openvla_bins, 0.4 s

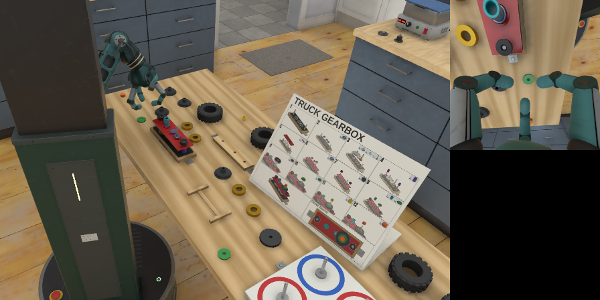R -283 -158 1379, -5 78 62, -100 -5 -1, 43, tips 0 -30 136, 26 15 136, -25 15 137. Base. Camera 836, 5 -78 -63

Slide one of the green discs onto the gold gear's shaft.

111 137 153 128 118 121 74 128 128 128 128 128 128 128 128 128 128 128 128
